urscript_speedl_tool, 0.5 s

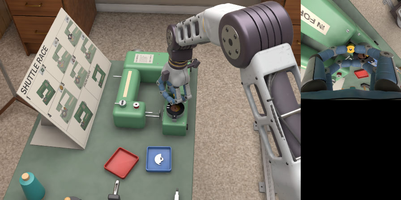R 32 909 807, -12 99 -8, 57 1 -82, 14, tips 18 -15 130, 18 15 130, -18 7 126, -18 -6 126. Base. Camera 999, -3 75 66, 100 4 0

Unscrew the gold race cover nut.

speedl(in_tool([0.018, 0.033, -0.003, -0.28, 0.00, -1.92]), a=5)
rq_move(254)
set_thumb([0.000, 0.000, 0.000])
set_index([0.000, 0.000, 0.000])
set_middle([0.000, 0.000, 0.000])
set_ring([0.000, 0.000, 0.000])
set_base([0.000, 0.000, 0.000])
